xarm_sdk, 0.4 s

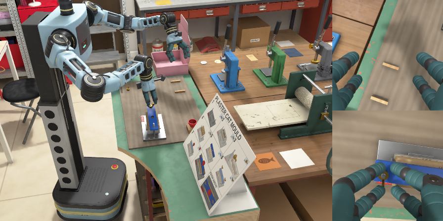R 457 -152 969, 12 3 -99, 36 -93 1, 5, tips 19 -10 131, 19 11 131, -19 12 131, -19 -11 131. L 584 146 1068, 32 -48 -82, -83 -56 0, 75, tips 19 46 131, 19 -45 131, -19 -45 131, -19 45 131. Base. Camera 673 -1583 1903, -8 82 -57, 100 8 -2
right.set_servo_cartesian([457.1, -151.8, 969.5, 179.3, -6.9, 20.9])
right.set_gripper_position(40)
right.move_thumb(18.7, -10.1, 131.4)
right.move_index(18.6, 11.4, 130.8)
right.move_middle(-18.6, 12.2, 130.6)
right.move_ring(-18.6, -11.3, 131.2)
left.set_servo_cartesian([583.9, 145.7, 1068.3, 179.8, -35.2, -55.8])
left.set_gripper_position(569)
left.move_thumb(18.6, 45.6, 131.3)
left.move_index(18.6, -45.4, 131.3)
left.move_middle(-18.6, -45.2, 131.3)
left.move_ring(-18.6, 45.2, 131.2)
base.move(0.0, 0.0, 0.0)

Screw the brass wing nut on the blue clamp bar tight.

right.set_servo_cartesian([467.1, -168.1, 974.4, 179.8, -31.2, 34.9])
right.set_gripper_position(0)
right.move_thumb(18.7, -4.6, 131.4)
right.move_index(18.6, 4.8, 131.4)
right.move_middle(-18.6, 5.8, 131.2)
right.move_ring(-18.6, -4.8, 131.2)
left.set_servo_cartesian([583.2, 144.8, 1068.8, 179.9, -35.1, -55.9])
left.move_thumb(18.6, 45.8, 131.2)
left.move_index(18.6, -45.2, 131.1)
left.move_middle(-18.6, -45.6, 131.3)
left.move_ring(-18.6, 45.4, 131.1)
base.move(0.0, 0.2, 0.0)
